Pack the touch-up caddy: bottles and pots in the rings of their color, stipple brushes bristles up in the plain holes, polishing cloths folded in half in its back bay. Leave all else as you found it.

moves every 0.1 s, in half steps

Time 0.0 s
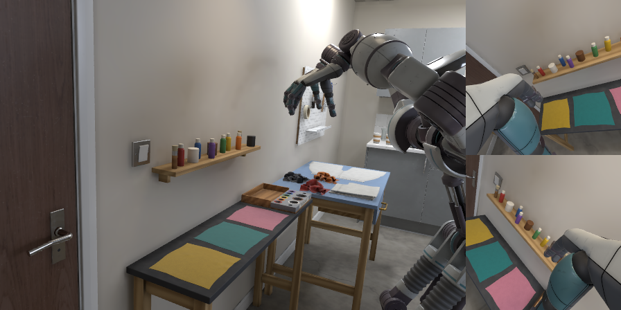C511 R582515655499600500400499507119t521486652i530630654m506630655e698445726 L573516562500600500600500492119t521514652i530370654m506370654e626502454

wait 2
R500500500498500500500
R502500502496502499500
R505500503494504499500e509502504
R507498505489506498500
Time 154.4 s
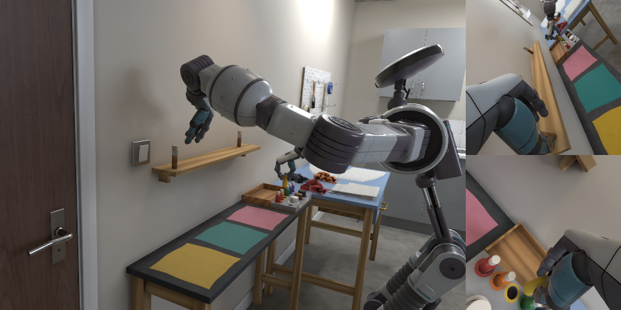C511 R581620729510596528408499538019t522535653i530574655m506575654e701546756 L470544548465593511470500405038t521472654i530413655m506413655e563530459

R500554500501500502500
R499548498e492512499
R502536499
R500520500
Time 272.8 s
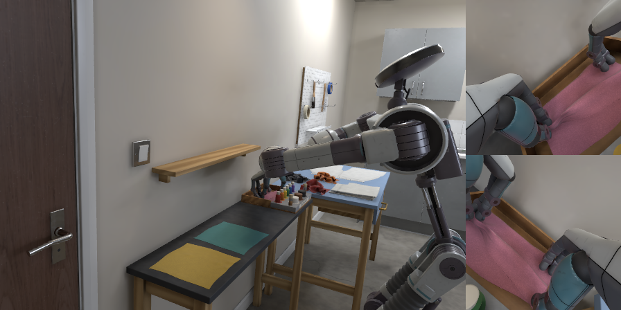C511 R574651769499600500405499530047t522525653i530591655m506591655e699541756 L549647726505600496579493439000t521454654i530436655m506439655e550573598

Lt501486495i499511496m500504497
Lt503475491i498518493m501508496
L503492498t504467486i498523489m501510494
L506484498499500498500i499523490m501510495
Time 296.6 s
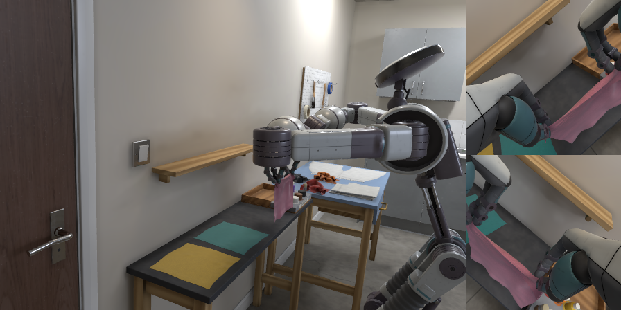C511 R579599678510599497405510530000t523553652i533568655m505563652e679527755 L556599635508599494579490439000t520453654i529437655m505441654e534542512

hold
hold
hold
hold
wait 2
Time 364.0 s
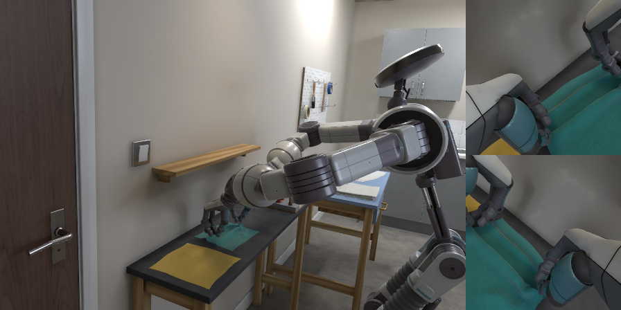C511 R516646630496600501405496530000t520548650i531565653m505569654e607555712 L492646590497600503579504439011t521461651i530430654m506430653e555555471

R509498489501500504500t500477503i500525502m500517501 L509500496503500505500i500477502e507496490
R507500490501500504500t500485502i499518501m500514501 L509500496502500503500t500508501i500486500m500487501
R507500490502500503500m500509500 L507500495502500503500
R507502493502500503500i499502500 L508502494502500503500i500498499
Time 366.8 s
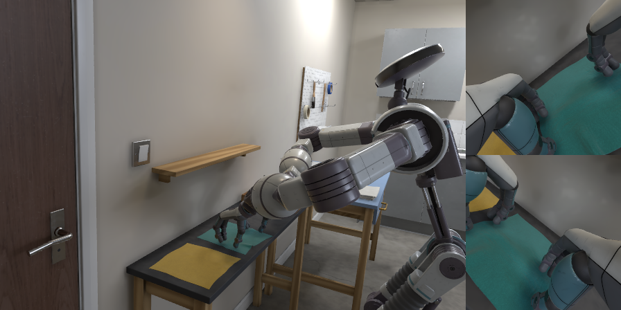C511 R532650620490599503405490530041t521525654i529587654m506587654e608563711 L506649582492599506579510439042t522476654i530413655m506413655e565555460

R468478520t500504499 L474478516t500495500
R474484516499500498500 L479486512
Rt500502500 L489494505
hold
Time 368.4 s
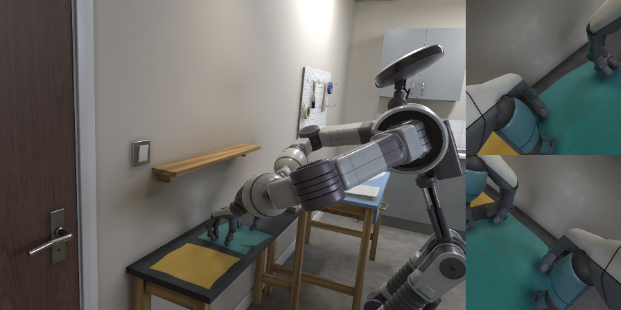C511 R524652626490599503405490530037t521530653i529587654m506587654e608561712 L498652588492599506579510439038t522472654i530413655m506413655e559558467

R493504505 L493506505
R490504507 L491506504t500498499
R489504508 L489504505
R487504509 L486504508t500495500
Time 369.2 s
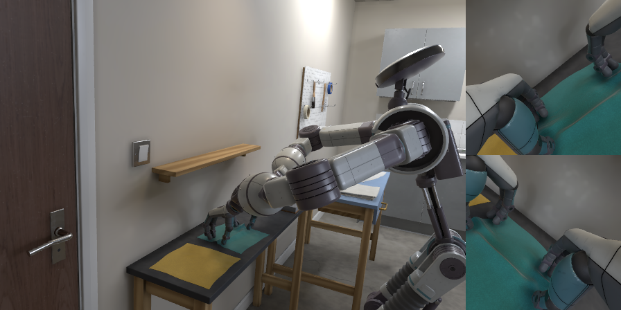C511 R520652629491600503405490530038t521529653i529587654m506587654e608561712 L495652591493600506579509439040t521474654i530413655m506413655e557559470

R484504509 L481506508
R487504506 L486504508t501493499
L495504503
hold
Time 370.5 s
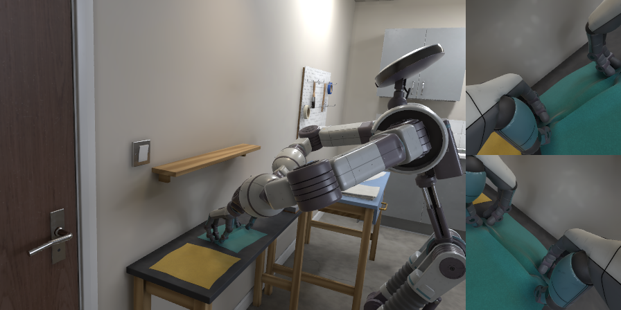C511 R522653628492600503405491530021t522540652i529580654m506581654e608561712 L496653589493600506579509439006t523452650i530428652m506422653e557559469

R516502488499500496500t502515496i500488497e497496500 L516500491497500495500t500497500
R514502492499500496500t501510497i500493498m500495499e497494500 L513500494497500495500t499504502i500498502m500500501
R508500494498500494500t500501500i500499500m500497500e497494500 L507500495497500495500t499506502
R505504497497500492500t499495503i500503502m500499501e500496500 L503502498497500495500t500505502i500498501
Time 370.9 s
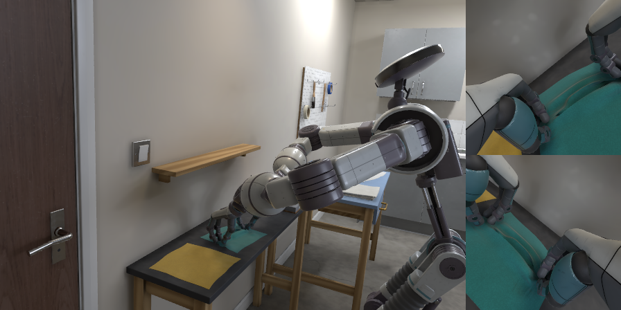C511 R525653626495600502405495531003t523550649i529571652m506576652e608561712 L499653588496600503579505439009t522454651i530427653m506423653e558558468

R500504500497500492500t499492503i500504502 L500504500495500493500t499512502i500491501m500496501
R498502501498500494500t499493503i500504502 L500502500495500493500i500491501m500496501
Ri500502501m500500501 L500504500i500491501m500495501
R500502500499500498500t500497501 Lt500505501i500497501
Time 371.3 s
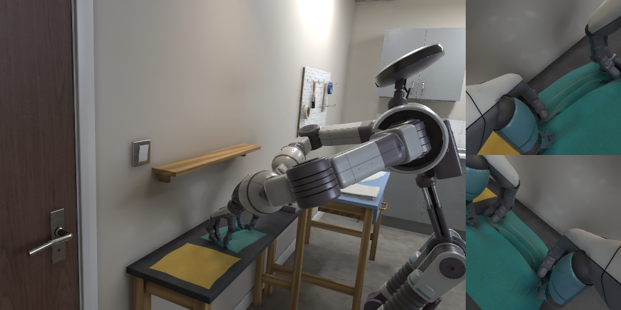C511 R525653626499600500405499530012t522543652i529575654m506576654e608560712 L499653588499600501579501439024t521463652i530418654m506419654e557557469

Lt500504501
Lt500504501m500498501
R500500500 L500502500t500504501i501500500
hold
L500502500
R498502501
Li499500500m500500501
R500498500t500498501i500502501 L500500500t501505501i499497500m500497500
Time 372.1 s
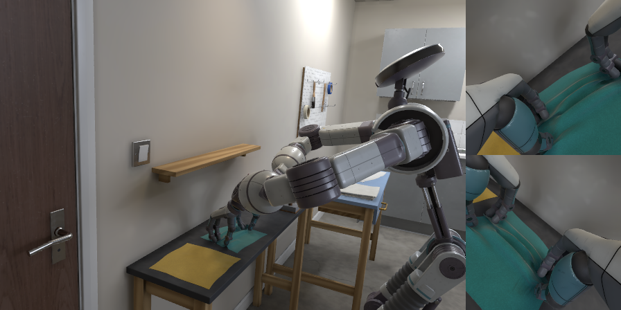C511 R525653626499600500405499530013t522542652i529575654m506576654e608560712 L499653588499600501579501439028t521466653i530419655m506418655e557557469

R500490500502500503500t499492501i500508501m500507501 L500492500502500503500t501509501i500494500m500493500
R502482499502500506500t499483501i500517501m500516501 L500484497503500505500t501513500i500491500m500488500
R502476496503500510500t500480500i500519500m500518500 L504476495506500508500t500511499i500490500m500489500
R505474494504500512500t500484500i500514500m500515500 L504474492508500511500t499508499i500490500m500491500
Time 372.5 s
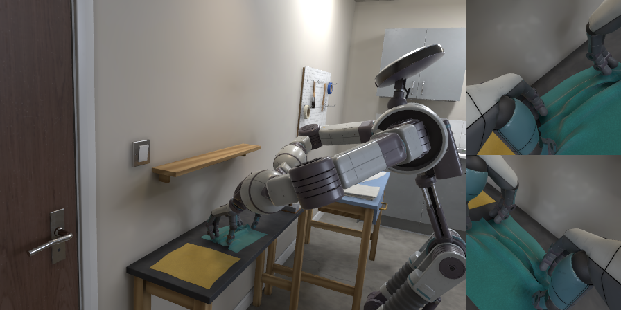C511 R525649626494600502405493530048t521524653i529593655m506592654e608559713 L499649587495600504579506439052t522479653i530408655m506406655e558557467

R506478491505500514500e496492498 L506478491508500511500
R507486490505500514500 L507484490508500511500t500501500
R506496491505500514500 L509496489508500511500
R507504490504500512500 L510502490510500510500
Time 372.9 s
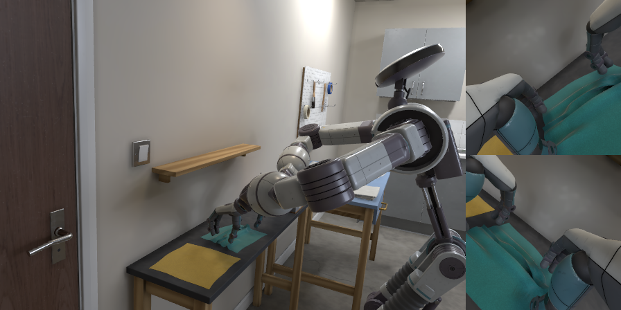C511 R526647624484599505406483530058t521518653i529597655m506597655e608559712 L500647586487599510578517440058t522481653i530403655m506402655e563556462

R507506490504500512500 L510506490509500509500
R508508487504500509500 L513508491506500508500
R509510489503500508500 L510510490505500507500
R507512490 L507512490503500505500
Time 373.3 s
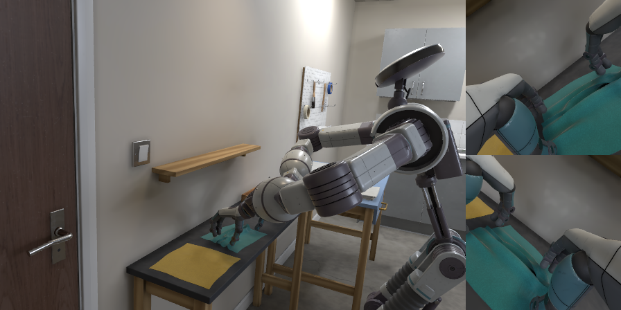C511 R528648622477597507407476530059t521518653i529597655m506597655e607563711 L502648584481597514577523441058t522481653i530403655m506402655e566557459

R505518494e497510492 L505518494
R504520495501500502500e497508492 L505520497
R505516497 L503514498
R507508495 L507506495
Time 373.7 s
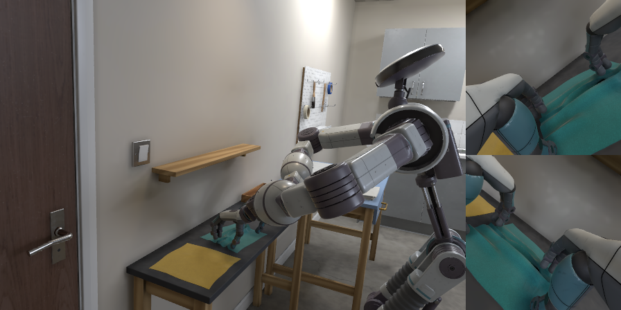C511 R529651621477597508408475529057t521520653i529597655m506597655e607564709 L503651583481597515577524441057t522480653i530403655m506402655e567558458

R511508495t501500500 L513508494
R516508491t501498500 L517506490
R522506487 L524506485t500505501
R526504481499500498500t502493501e497506495 L532504482t500508501
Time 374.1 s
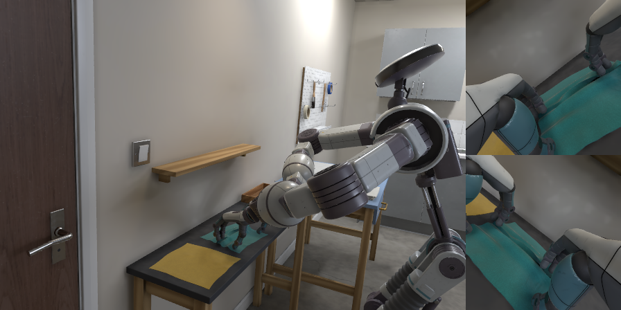C511 R532651619477597507408476530052t521525652i529597655m506597655e607566709 L507651581481597515577524441051t521475653i530403655m506402655e569558456

R530504481t502491501e495506493 L535504480t500509501
R530504481t502490501e497508492 L534504478t500511501
R529504482t501489501e498510494 L532504480499500498500t500511501
R524504485t501489501e498508494 L529506482t500512500
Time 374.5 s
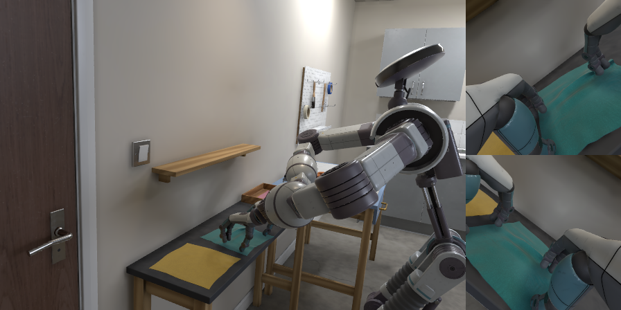C511 R537651615477597507408476530055t522522653i529597655m506597655e607567708 L513651577481597514577524441054t521478653i530403655m506402655e572556453

R521506488500500497500t500489501 L522506487499500498500t500512500
R516504491t500489500 L516504491499500498500
R508502494499500496500t500489500 L510502493498500497500t501511500
R502498499499500496500 L503498498497500495500t501510500
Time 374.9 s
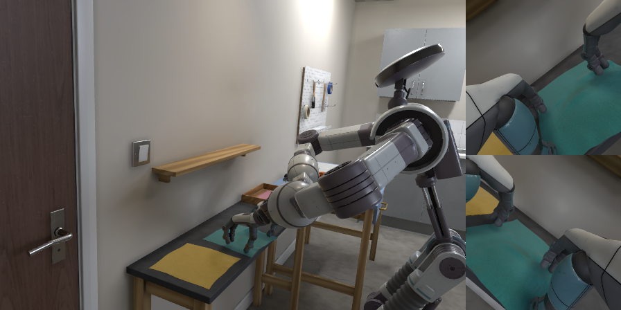C511 R540651613480598507407479530061t522516653i529597655m506597655e607567708 L516651575483598513577522440060t521484653i530403655m506402655e574555451

R493492505498500494500 L493492505495500493500t501509500
R483486510497500492500t500496500 L482486513494500492500t500505500
R471482518496500488500t500504500e501470512 L468484520493500490500t500496500
R468484520496500488500t500507500e501468512 L465486523493500490500t500492500
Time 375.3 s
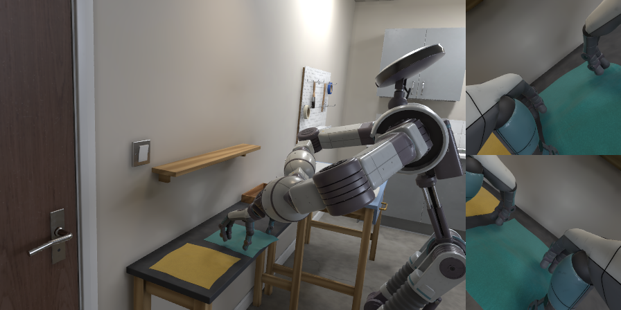C511 R536648616486599505406485530064t522513653i529597655m506597655e607564709 L512648578489599509578515440065t522488653i530403655m506402655e571555454

R478488513497500492500t500507500 L477490516t500492500
hold
hold
L500498497500500500500
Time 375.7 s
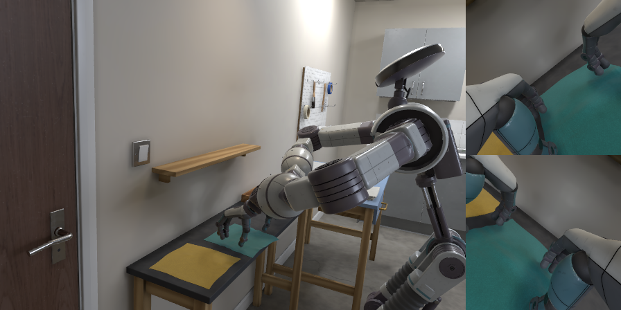C511 R535647617488599504406488530059t522518653i529597655m506597655e607562710 L510647579490599508579513439059t522482653i530403655m506402655e569555456

Rt499501500
L498502501
hold
hold
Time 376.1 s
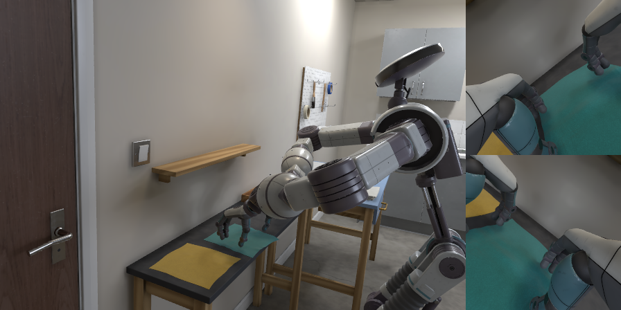C511 R535647617488599504406488530059t521518653i529597655m506597655e607562710 L510647580490599508579512439059t522482653i530403655m506402655e568555456

hold
hold
hold
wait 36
R497502507500504497500i500499500m500499500 L496500505499500498500i500501500m500501500
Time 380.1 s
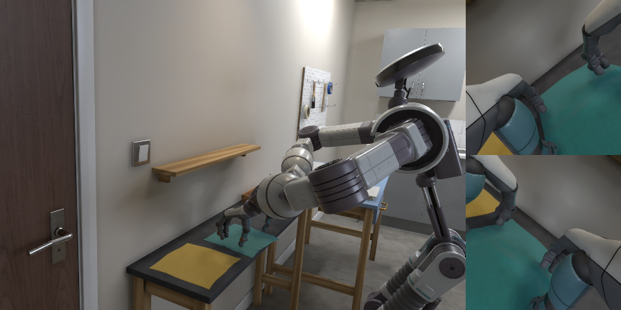C511 R535647617488599504406488530058t521518653i529597655m506597655e607562710 L510647580490599508579512439059t522482653i530403655m506402655e568555456

R495502513498506494500t500504500i500495500m500496500 L494502509497500495500t500496500i500504500m500505500
R493502515497508492500t500508500i500492500m500492500 L492502513495500493500t500493500i500508500m500508500
R493502515498508494500t500511500i500490500m500490500 L492502513495500493500t500490500i500510500m500511500
R494504512498508494500t500511500i500494500m500489500 L493502510497500495500t500489500i500511500m500511500
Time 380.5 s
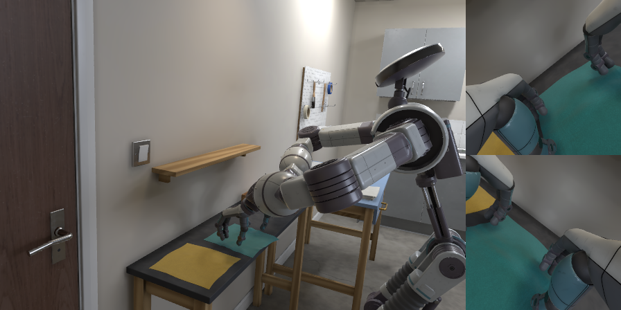C511 R534648620493600503407492535044t521525653i529589655m506590655e607562710 L509648582494600505579508439045t522476653i530410655m506410655e566555459

R495504511498506494500t500509500i500494500m500495500 L493504507497500495500t499490500i500506500m500506500
R496504508499506496500t500503500i500495500m500495500 L495506506t500501500i500501500m500501500e487496512
R497506507498506497500t500499500i500498500m500499500 L495506506498500497500t500494499i500506499m500504499e488498511
R497508507498506497500t500505499i500495499m500496499 L495508506496500498500t500501500i500502500m500502500e490502510
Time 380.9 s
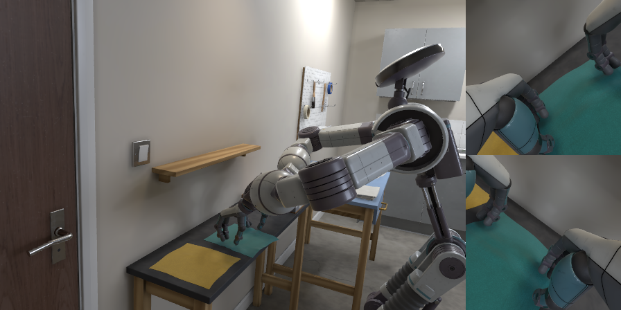C511 R533649621496600502408496540031t521532653i529583655m506583655e608563711 L508649583497600503579504439033t522469653i530417655m506416655e563555461

R496508508498506497500t500501500i500499500m500499500 L496510505496500498500t500499500
R496512505500506497500t500503499i500497499 L498510504498500497500t500491499i500505499m500503499
R497514502500504497500t500499500i500501500 L497512500t500499500i500499500m500500499
R500516500t500500501 L497514500t500499500
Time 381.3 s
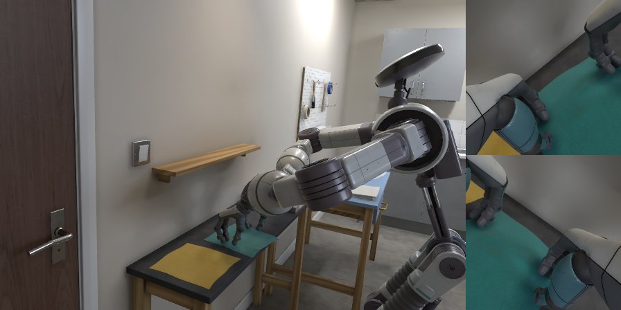C511 R533651623499600501410498543026t521534653i529580654m506582655e608564710 L507651584499600501579502439022t522463653i530422654m506420654e562556463

R500514500t500500501e499502498 L500516500m500498501
R500514500 L501514502i500499500
R498508501 L501510502
R500508500t501501499 L500508500
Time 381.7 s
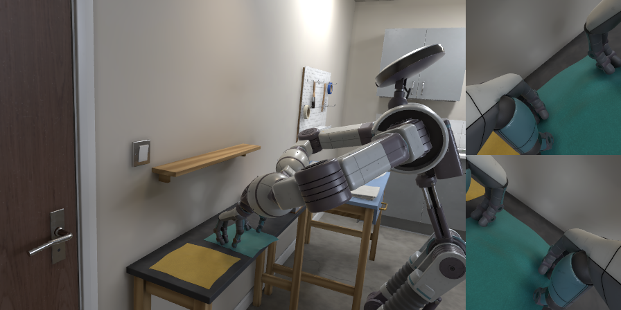C511 R533653622499600501410499543028t521534654i529581654m506582655e607565709 L507653584499600501579502439026t521465653i530418654m506418655e561557464

hold
R498508501 Lt500501501
R498508501
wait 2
Ri500499500m500498500 Lt500499500i500501500m500502500
Rt501504500i500496500m500495500 Lt500495500i500504500m500505500
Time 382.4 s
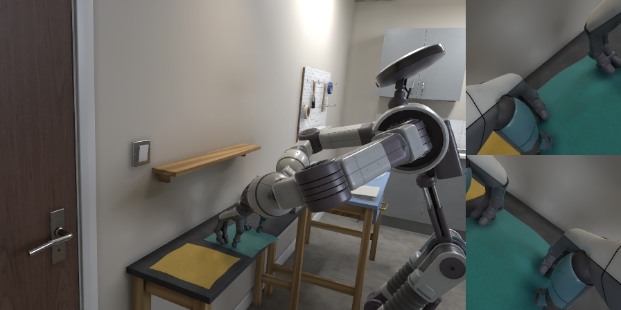C511 R533653622499600501410499543027t521534653i529581654m506581655e607565709 L507653584499600501579501439026t521465653i530419654m506419655e561557464

Lm500506500
Ri500496500m500495500 Lt501494500i500504500
Rt501505500i500497500m500496500 Lt501493498i500503499m500502499
Rt501505500 Lt502482495i500510497m500505498
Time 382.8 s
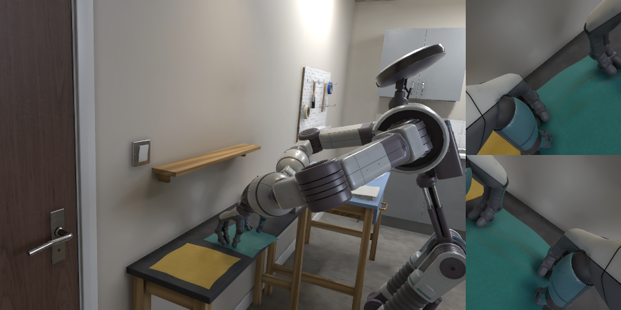C511 R533653622499600501410499543022t521535653i529576654m506577655e607565709 L508653584499600501579501439018t521462653i530424654m506424654e561557464

Rt501506500 Lt503474492i500514496m500508497
Rt501507498i500497499m500497499 Lt503479494i500510497m500506498
Rt502517495i500490497m500494497 Lt501491497
Rt503525493i500486496m500492497 Lt501499500i499501500m500501500
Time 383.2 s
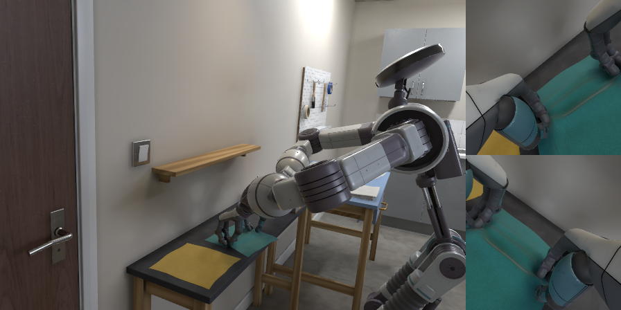C511 R533653622499600501410499543007t521544651i529570653m506572653e607565709 L507654584499600501579502439000t522446649i530432652m506430652e561558464

Rt502519495i500490497m500494498 Lt501502501i499499501m500500501
Rt501509497 Lt501503501m500499501
Rt501505498i500496499m500499500 Lt500504501i500498501
Rt500502500i500498500m500500501 Lt500504502i500497501m500499501
Rt500500501 Lt500504502
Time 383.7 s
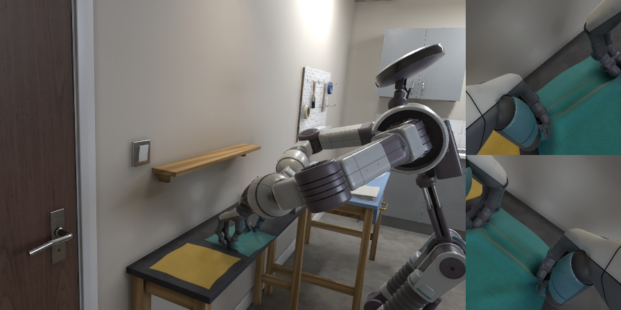C511 R532654622499600501410498543000t522549651i530568653m506569653e607565709 L507653584499600501579502439000t522450651i529432653m506430653e561558464

Rt500506499i500496499m500498500 Lt500499500i500500501m500500501
Rt502515494i500489496m500494498 Lt501489497i500507498m500504499
Rt502521491i500485494m501492497 Lt503480492i500514495m501507497
Rt502521491i499484494 Lt503479491i500515494m501508497
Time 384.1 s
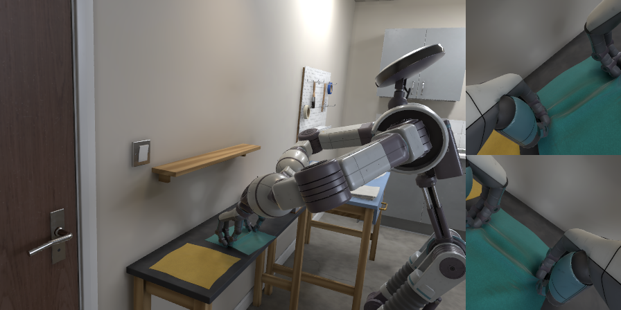C511 R532653623499600501410498543000t523549651i530568653m506567653e607565709 L507653584498600501579502439000t521445650i530433653m506434652e561558464

Rt502522491
hold
Ri500483493m500493497 Li499514494
Rt503523491 Lm500504498
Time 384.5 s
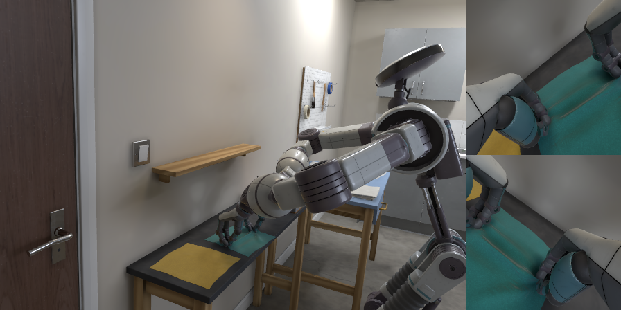C511 R532653622499600501410498543000t522549651i530568654m506566653e607565709 L507653584498600501579502439000t521444649i530433653m507436652e561558464

hold
Lt504483493
Rm500493497 Li499515494m500503499
R501504502i498483493
R501500502 L500500500t504482492
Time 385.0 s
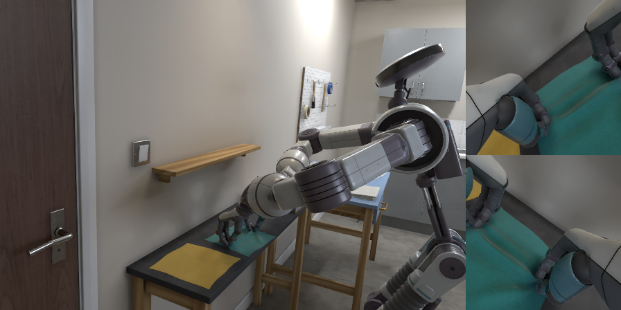C511 R533653622499600501410498543000t522549651i531567654m506566653e607565709 L507653584499600501579502439000t521444650i529433653m506436652e562558464

R500494503500500500500t502523491 L500494500m500504498
R498484501501498502500t503524490m501493497 L500484500500500500500i500516494
R498474501501494502500 L500474500501500502500
R500470503501492502500t503524490i498482493m500493497e503474510 L500470500
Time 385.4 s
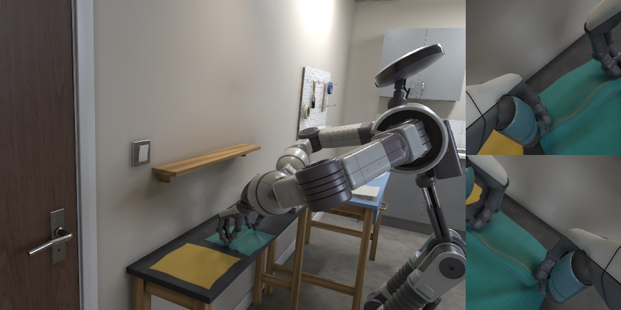C511 R532650623498600502409497541000t522550651i531567654m506565653e608564710 L507650584498600502579503439000t521443650i531433654m506436652e562556463

R500474503500492500500m500493497e503474510 L499472498t504481492m500504498
R497478502498494501500e501480509 L497478500
R497486502499496498500t504525490i499482492m501493497 L499486498
Li498516493m501505498
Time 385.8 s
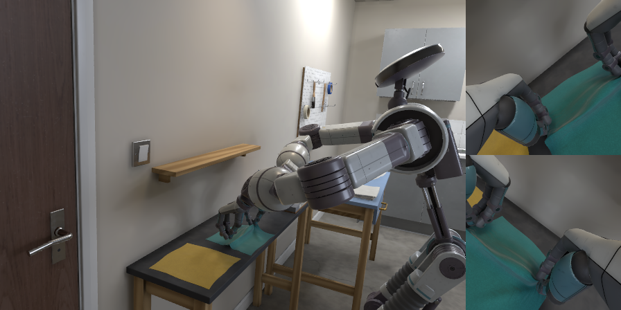C511 R532645623498600501407498537000t521549652i529567654m506565653e608559712 L507645583498600502579503439000t521443650i531433654m506437652e563555462

hold
Rm500492497 Lt503482492m501504498
R500500500i500481492 Lt502489495i499510496m500502499
L502500499501500502500t502493496i499508497m499500500
Rt504526489m501492496 L507502495503500505500t501504499i500499499m499493501
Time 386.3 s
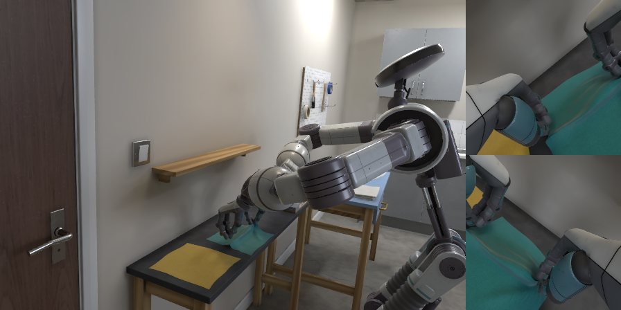C511 R532645623498600501407498537000t521549652i530566654m505564654e608559712 L507645584498600502579503439000t521444650i531433654m506437652e563555462

L513502491505500507500t500518501i501487501m499488501
L518504487505500507500t499525503i501482502m499483502
L520504486505500507500t499521503i500484502m500485502
L523508488503500505500t500511501i499493500
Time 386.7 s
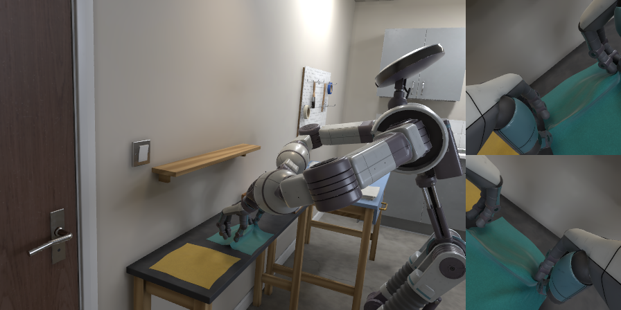C511 R532645623498600501407498537000t521549652i531565654m506564654e608559712 L510646581493600505579509439027t520466652i532417655m505420654e566554458

L525508487503500505500
L527512486503500505500t501500500
L527514486503500505500
L525518487t500499501
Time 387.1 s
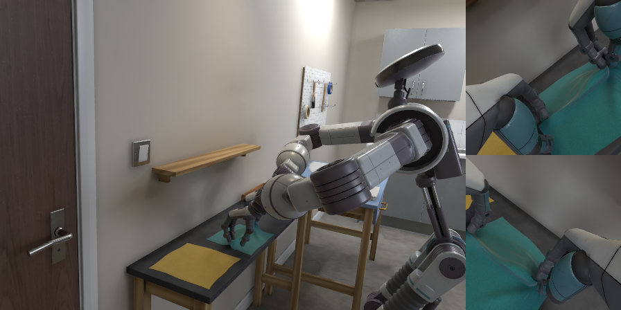C511 R532645623498600501407498537000t521549652i531565654m506564654e608559712 L515648579489599508579513440033t521469652i531415655m505416655e570555454

L520518490503500500500i499501500
L513520494t500499501m501501500
L507520495500500500500
L505514497
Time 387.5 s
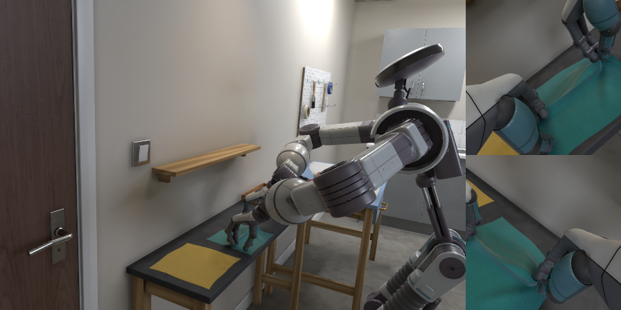C511 R532645623498600501407498537000t521549652i531565654m506564654e608559712 L518652577489599509578514440031t521468653i530416655m506417655e572555453

L508506497
L511506495t501501500
L514506492
L517504490t502505501
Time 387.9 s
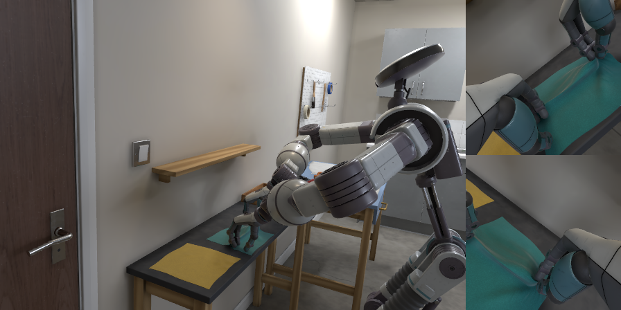C511 R532645623498600501407498537000t521549652i531565654m506564654e608559712 L520652576489599509578514440026t521463652i530416655m506417655e572555453

L519504489
L517504490t501507501
L514502492t501508501
L508498494t501509501
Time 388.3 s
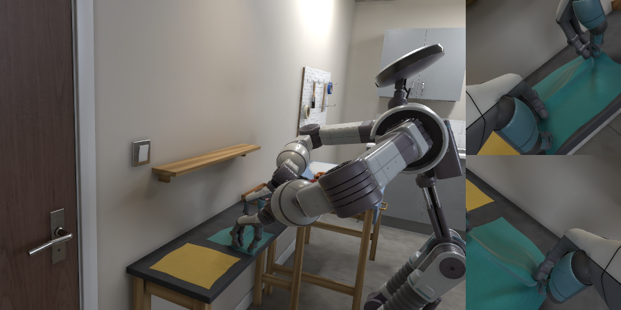C511 R532645623498600501407498537000t521549652i531565654m506564654e608559712 L523652575489599509578514440027t522464653i530416655m506417655e574554451

L499494498
L489490505499500498500t500507501e490492507
L478488511498500497500t499502501
L468488518495500493500t499497500
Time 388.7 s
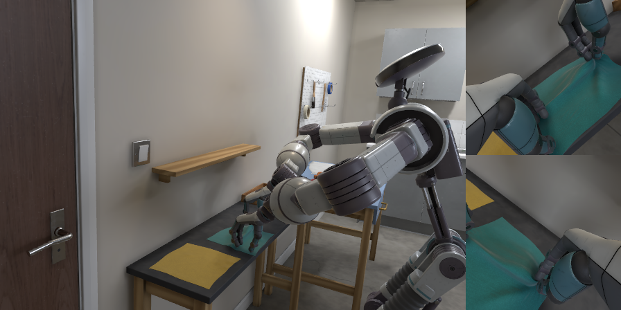C511 R532645623498600501407498537000t521549652i531565654m506564654e608559712 L521650575490599508579513439036t522473654i530416655m506417655e573553452

L462492519494500492500t499495500
L460494523494502492500
L457498523494504492500
L456500524493508493500
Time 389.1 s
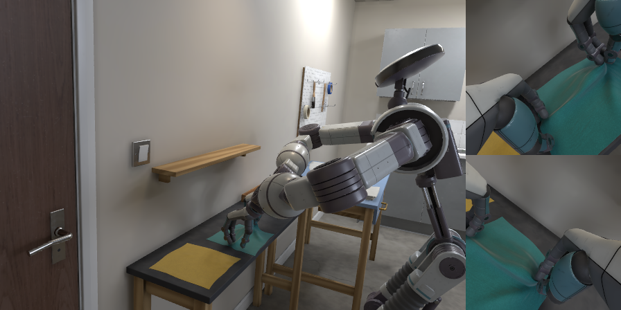C511 R532645623498600501407498537000t521549652i531565654m506564654e608559712 L514649579496600504578505438031t521468654i530416655m506417655e567554457

L462500522494508495500
L478500513
hold
hold
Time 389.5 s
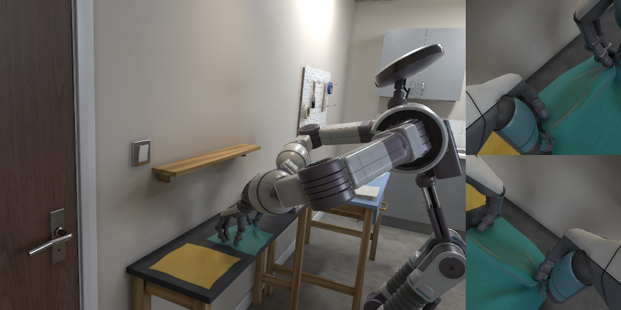C511 R532645623498600501407498537000t521549652i531565654m506564654e608559712 L508650582499600501576502435031t521468654i530416655m506417655e563555461

hold
hold
hold
L497504507
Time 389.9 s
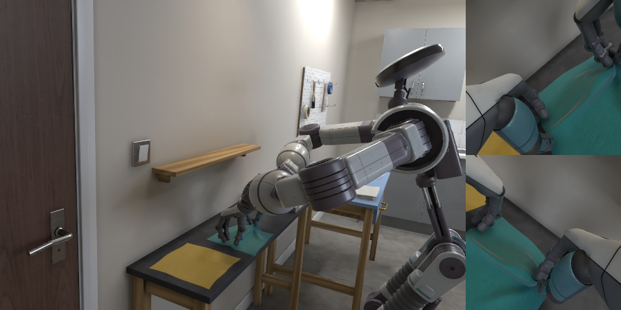C511 R532645623498600501407498537000t521549652i531565654m506564654e608559712 L509649582498600501576502435031t521468654i530416655m506417655e563555461

L497508512
L496512512
L499514506
L500516500
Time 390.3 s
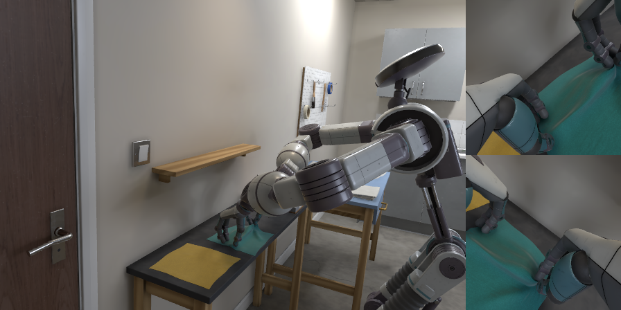C511 R532645623498600501407498537000t521549652i531565654m506564654e608559712 L508652584498600501576502435031t521468654i530416655m506417655e562557463

L502514499
L500510500
hold
L500510500t501500500
